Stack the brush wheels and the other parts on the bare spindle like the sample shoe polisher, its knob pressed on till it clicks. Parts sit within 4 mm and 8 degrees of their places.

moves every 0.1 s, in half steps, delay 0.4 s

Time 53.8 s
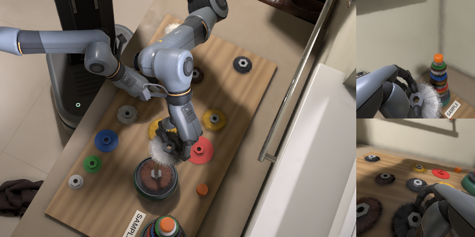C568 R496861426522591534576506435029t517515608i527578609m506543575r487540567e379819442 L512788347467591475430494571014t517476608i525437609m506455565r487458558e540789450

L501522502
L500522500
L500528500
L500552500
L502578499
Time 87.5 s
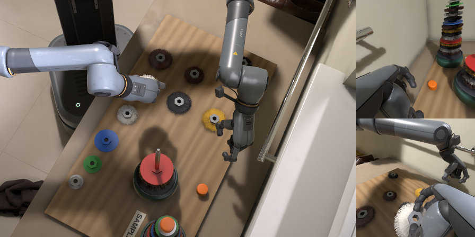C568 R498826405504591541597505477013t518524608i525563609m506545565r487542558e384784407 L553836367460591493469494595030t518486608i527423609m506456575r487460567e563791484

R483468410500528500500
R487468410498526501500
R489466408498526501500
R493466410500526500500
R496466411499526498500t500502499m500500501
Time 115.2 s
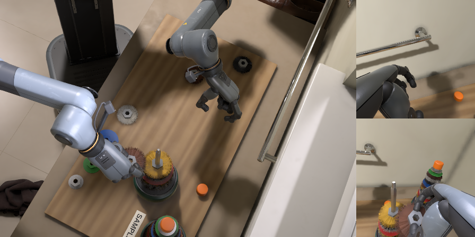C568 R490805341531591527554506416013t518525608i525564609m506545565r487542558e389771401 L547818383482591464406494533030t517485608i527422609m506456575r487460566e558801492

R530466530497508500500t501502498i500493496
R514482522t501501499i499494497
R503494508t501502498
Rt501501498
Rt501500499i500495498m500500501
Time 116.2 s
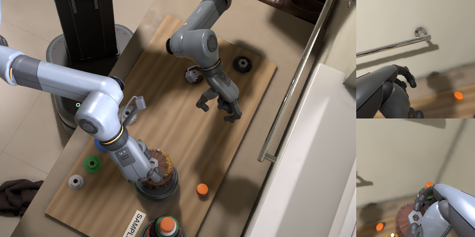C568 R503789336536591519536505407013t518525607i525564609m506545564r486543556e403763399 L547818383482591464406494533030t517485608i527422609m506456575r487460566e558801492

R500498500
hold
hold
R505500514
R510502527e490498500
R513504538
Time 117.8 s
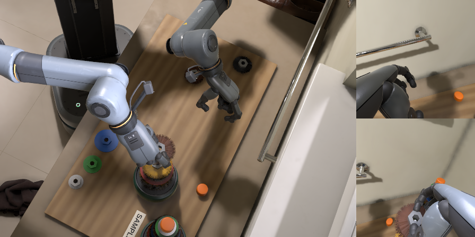C568 R507793347536591520537505407013t518524608i525563609m506544565r487542558e401765400 L547818383482591464406494533030t517485608i527422609m506456575r487460566e558801492

R500566500t500502500
R502578499
R502576499 L500500500
R500562500500500500500
R502544499e501512504
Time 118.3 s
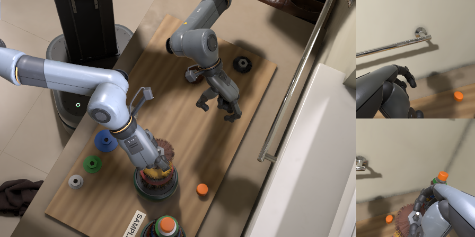C568 R507802347536591520537506407013t518524607i525563609m506544565r487542558e400769401 L547818383482591463406494533030t517485608i527422609m506456575r487460566e558801492

R502522499
Rt501502498
Rt501503498i500496497r500501499
R502500499i500495497m500501499
Ri500496498
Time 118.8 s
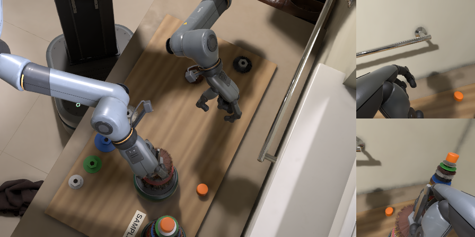C568 R507818347536591520537506407013t517524608i525563609m506544565r487542558e401777403 L547818383482591464406494533030t517485608i527422609m506456575r487460566e558801492

R502502499t500501500i500498500m500500499r500499500
R502504499t500499500i500500501m500499501r500499501
Rt500498500i500501500
Rt500497500i500502500
Rt500497500i500503500
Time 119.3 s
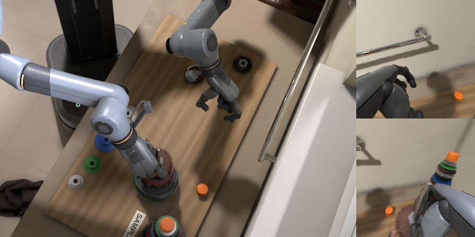C568 R507818347536591520537506407013t518524608i525563609m506545565r486543558e400777403 L547818383482591463406494533030t517485608i527422609m506456575r487460566e558801492

R496500498t500494501i501508500m500500501r500500501
R478490494500504500500t500488502i501513500m500500505r500499504
R456482488500510500500t500488502m500500506r500499505
R431484492500520500500t500495501m500500506r500499506
R414496502500530500500t500502498m500500505
R418518521500534500500t500505498r500500503
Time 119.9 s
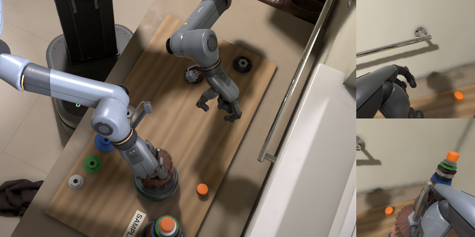C568 R507819347536591520537506407018t518520608i526567609m506544566r487542559e400777403 L547818383482591463406494533030t517485608i527422609m506456575r487460566e558801492

R433540540502534499500e436532525
R448558554502532499500e450538530
R458568564500530500500e462546533
R463572568500530500500e470550537
R463574568501530502500e477550540
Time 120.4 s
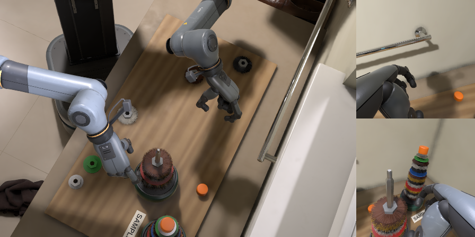C568 R489818347539591511516505401030t518514608i527578609m506544574r487540566e384780405 L547818383482591464406494533030t517485608i527422609m506456575r487460566e558801492

R465574566501528502500e481548542
R466578565500526500500e484546542
R468580561500526500500e490546543
R472582553500524500500e494542542
R482574536500516500500e500532533
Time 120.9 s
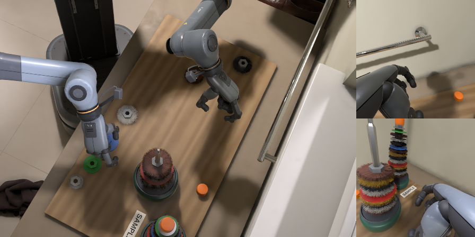C568 R477835363541591500486506401029t518515608i527578609m506544575r487540566e374793415 L547818383482591464406494533030t517485608i527422609m506456575r487460566e558801492

R489560518500508500500e503522520
R496534508
hold
hold
hold
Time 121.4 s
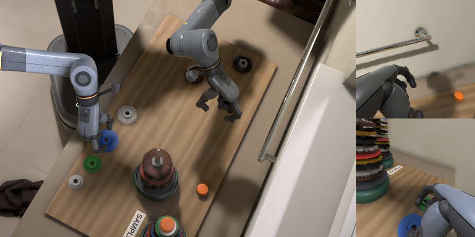C568 R469857378540591490465506406029t518515608i527578609m506544575r487540566e371804426 L547818383482591463406494533030t517485608i527422609m506456575r487460566e558801492

hold
hold
R498500497
hold
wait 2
R504514502500502500500t500506500i500495500 L510512520500496500500
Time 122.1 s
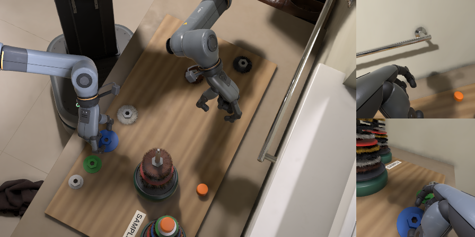C568 R468861379540591490464506407029t518515608i527578609m506544575r487540566e371806427 L547818383482591464406494533030t517485608i527422609m506456575r487460566e558801492

R504528502500504500500t500511500i499489500 L521526544500492500500
R502522503t500512500i499488500 L529534566500482500500e504506565
R501508504t500509500i499488500 L534538579500472500500e498506571
Rt500506500i500495500 L536540581500466500500e492510569
Rt499503500i500500499 L533540578500464500500e487510562
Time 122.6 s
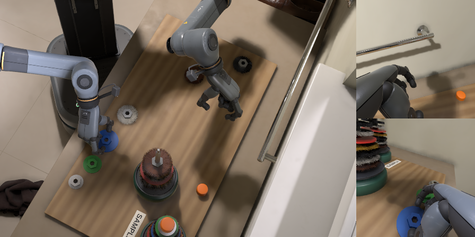C568 R468863379540591490463506407026t518517608i527576609m506544575r487540566e371806428 L548820386482591463405494531030t517485608i527422609m506456575r487460566e558801493

R500506500t500495499i500496498 L532538576502464499500
Rt500497499i500493497m500500497r500500497 L532538573502464499500
Rt500500498i499491496 L532538573500464500500
R500498500t500503499i500494497m500500497 L531536572500462500500
R500478497501498502500t500507499i500493498m500500497r500500497 L531536572502462499500e481504542
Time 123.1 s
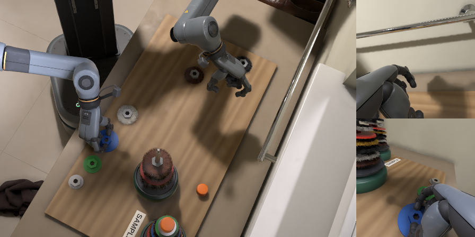C568 R469865379540591489462506407012t518527608i526567610m506544575r487540566e372807429 L558830407493591459400494503030t517485608i527422609m506456575r487460566e557804512

R503452490500496500500t500505499m500500497 L531536572502464499500e481502542
R510430473500490500500t500502499i500495499m500500497r500500497 L532538573500464500500e477504542
R516418455500484500500t500501499m500500497r500500497 L531544574501464502500e474506539
R520418443500480500500m500500497 L531552572503464500500e471506534
R522422436500478500500r500501498 L528560564502466499500e472508529
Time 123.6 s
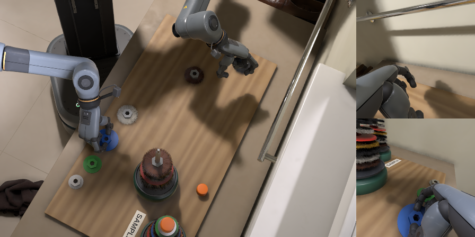C568 R469862378540591490463506407012t518525608i526564609m506544570r487541562e372806428 L567840427508591459405494469030t517485608i527422609m506456575r487460566e551806526

R522424433500478500500m500501498 L522560546500476500500e479508518
R522424433500478500500 L512552526500486500500e484508509
R522422433500476500500 L506530511
R525424434500476500500 L501510504
R528426434500478500500r500501500
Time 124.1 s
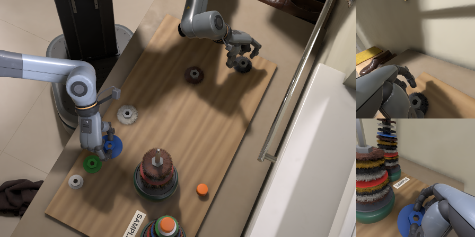C568 R474841364541591497479506402012t517525608i525564609m506544566r487541559e372797419 L576854447520591464420494440030t517485608i527422609m506456575r487460566e543807537

R531428434500478500500t501503498i500494497m500500499r500501499e535444464
R535428434500478500500i500493497e542444466
R539428436498478501500t501504498
R546428445498476501500t500505498i499492496m500500499r500500499
R552428456500474500500i499491496
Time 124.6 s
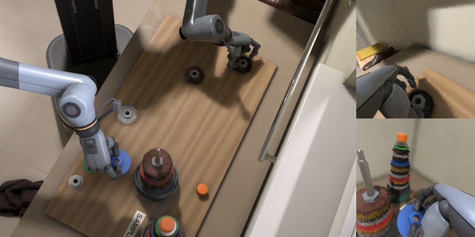C568 R481820346540591506501506400013t517525608i525564609m506545565r487542558e378784408 L577860449522591465423494437030t517485608i527422609m506456575r487460566e541808538

R560430483500474500500 L500500500
R563434508497476500500t501505497
R549446526497484500500t501504498i499492497
R531462532500490500500t501501499i499494498
R514480522500496500500t501500499i500495498
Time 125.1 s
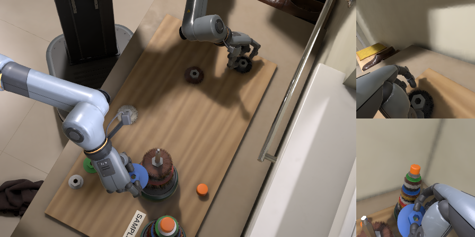C568 R494800331538591516525507403012t517525608i525564610m506545564r486542557e394769401 L577860449522591465423494437030t517485608i527422609m506456575r487460566e541809538

Rm500500501r500500501
hold
Rm500500502
R501500502
R504500512
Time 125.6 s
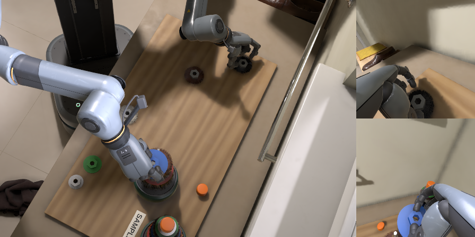C568 R503790337536591519536506407013t517525608i525564610m506545564r486542557e403763399 L577860449522591465423494437030t517485608i527422609m506456575r487460566e541809538

R508502524
R514504535500502500500
R514504539e494502499
R512504533
R507506520
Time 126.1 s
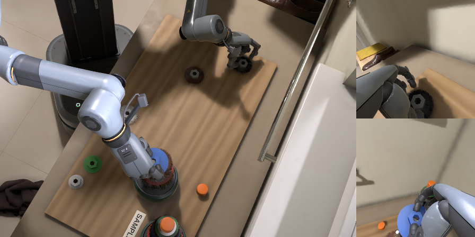C568 R504790339536591519535506407013t518524608i525563610m506545566r487542558e402763399 L577860449522591465423494437030t517485608i527422609m506456575r487460566e541809538

R503514510
R501520504
R500522500
R499524498
R499528498
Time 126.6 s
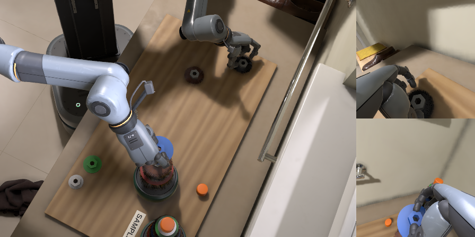C568 R507792346536591519534506406013t518524608i525563610m506545566r487542558e401765400 L577860449522591465423494437030t517485608i527422609m506456575r487460566e541808538

R500536500
R502560499t501502499r500500501
R502580499
R502572499t500502499e499528508
R500552497e499518506
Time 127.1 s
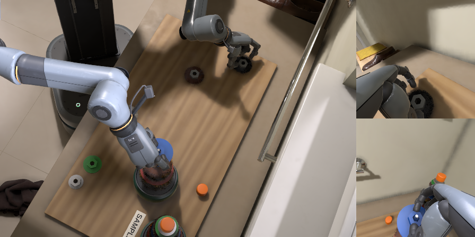C568 R507798347536591519535506406013t518524608i525563610m506545566r487542558e400768400 L577859449522591465423494437030t517485608i527422609m506456575r487460566e541808538

R500526497e501512504
Rt501503498i500495498m500500499r500500499e501504502
Rt501502498i500496498
Rt501503498
R502500499t500502499 L500502497t500497499i500503500
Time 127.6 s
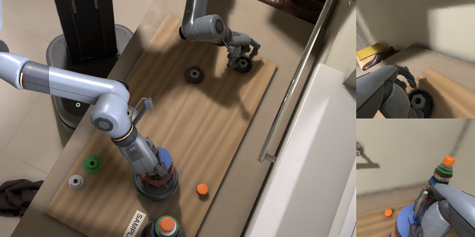C568 R507815347536591519535506406013t518524608i525563610m506545566r487542559e400775402 L577860449522591465423494437030t517485608i527422609m506456575r487460566e541809538

R502502499t500501500i500499500 L500514497t500491499i499508500
R500504497t500499500i500501500 L501524494t500488499i499512500
Rt500498500 L500520497t500489500i499512500
Rt500498500i500502500 Lt500493500i499512500
Rt500497500i500503500 L500504500t500496500i500499500
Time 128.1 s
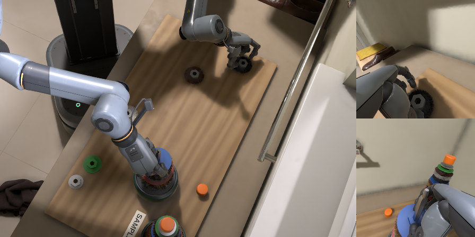C568 R507815347536591519535506406013t518524608i525563609m506545565r487542558e400776402 L577860449522591465423494437028t517484608i527423609m506456575r487460566e541809538

R499498498t500494501i501507500m500500502r500499502 Lt500506500i500502499
R482490493t500488502i501513499m500499505r500499505 Lt501502499i500504497m500500497r500500498
R462482489t500492501i501511499m500500506r500499505 Lt500500499i499508497r500500497
R434484492500496500500t500498499m500500506r500499505 Lt500498499m500500497
R417492500500494500500i500502500m500500505r500499504 L497498500t500495499i499508498m500500497r500500497
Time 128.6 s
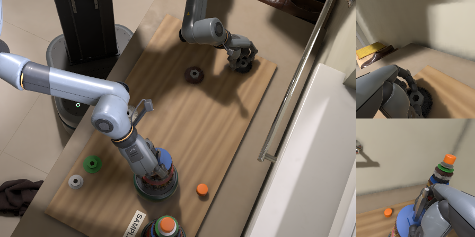C568 R507816347536591519535506406018t518521608i526566610m506545565r487542558e401776402 L577863448522591465423494437012t517473608i526433610m506456575r487460566e541809537

R419506518502490499500r500499504e417500512 L495480494500504500500t500495499i499509497m500500497r500500497
R433522538502486499500m500500502e422500516 L494456485500508500500t500496499i499508498m500500497
R453536558500484500500m500500501e436512521 L485440466500514500500t500498499i499506498m500500497r500500497
R471546572501482502500m500500501 L475434446500522500500t501499499i500505498m500500497
R482550576501480502500 L470436430502528499500m500500497r500499498e530496457
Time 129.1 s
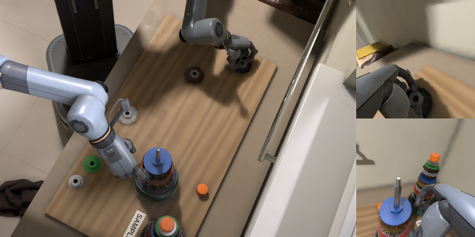C568 R492813346536591520537505407030t518514608i527578609m506544573r487540565e388776403 L577863448521591465422494437013t517475607i526436609m506456570r487460563e541810537

R492554576500478500500 L468444427502530499500e531496452
R500556577500478500500 L468448424500532500500t500499499r500499499e527498450
R505558576501478502500 L467448422498532501500e525498446
R506558575501478502500 L467448422498532501500e522496443
R506558575502478499500 L467450422500532500500e520494440
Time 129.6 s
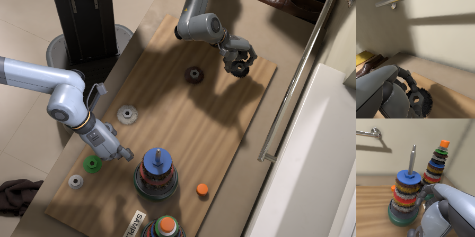C568 R482824364532591525552505415030t518515608i527578609m506544575r487540567e371779409 L571846434515591462412495453013t518475608i525436609m506456566r487459559e546808531

R505560574502478499500 L464450422500532500500e518492437
R504562569500480500500 L462450423498532501500e515492436
R505566566500480500500 L464450422498532501500e514490435
R506570561500482500500 L464452422500534500500t501497499i500506498r500499499
R506564541500488500500 L464450422500532500500t501497498i500506497m500499499
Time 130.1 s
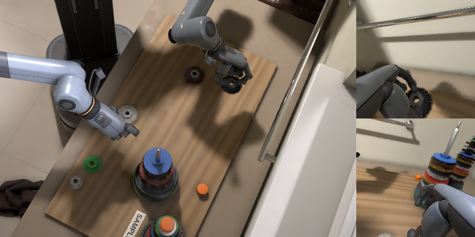C568 R483840385526591532569506428030t518515608i527578609m506544575r487540567e367786414 L561832413503591460402495482013t517475608i525436609m506456565r487458558e553807516

R503550520 L465450424498532501500t501496498i500507497
R500528507500498500500 L468448421498532501500t500495498i499508496
L471448422498532501500i499509496m500500499r500500499
L470448420498532501500e502468433
L467450422500532500500t501495497
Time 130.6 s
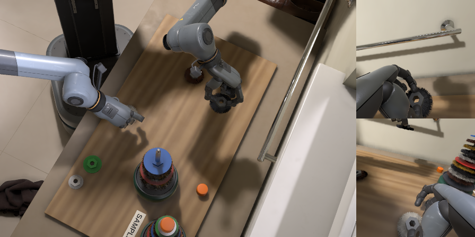C568 R484858400521591535579506439030t518515608i527578609m506544575r487540567e368794418 L551819391490592461401495512013t518475608i525436609m506455565r487458558e556804497

L459452426500532500500
L453454428498532501500
L446456431498530501500
L438458434498530501500
L434458439498528501500
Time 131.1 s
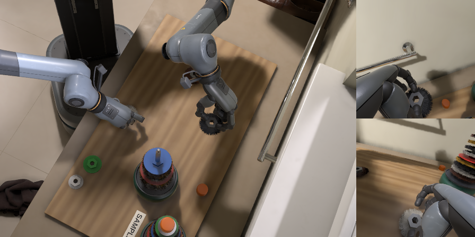C568 R484860401520591535579506440030t518515608i527578609m506544575r487540567e369795419 L541805370479592466409494542013t517475608i525436610m506455564r486458557e556797477

L434458445500524500500
L441464462500518500500e479470456
L454470479497512500500
L477484492t501496498i499508496
Lt501499498i499506497
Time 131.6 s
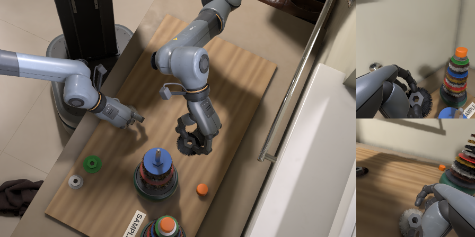C568 R484860401520591535579506439030t518515608i527578609m506544575r487540567e369795419 L525793351469591474425494566012t517474608i526436610m506455564r486458557e550789459

L500500500t501500499i500505498
Lm500500501r500500501
hold
Lm500500502r500500502
L488500501
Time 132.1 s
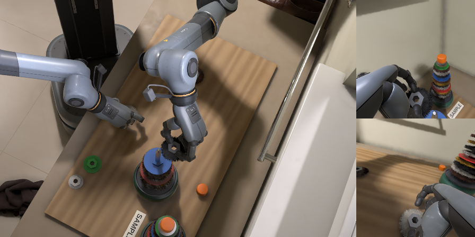C568 R484860401520591535579506439030t518515608i527578609m506544575r487540567e369796419 L517788347468591475430495571013t517475608i525436610m506455564r486458557e546784452

L470502503
L457506502500498500500
L461510502
L474512502
L490518500
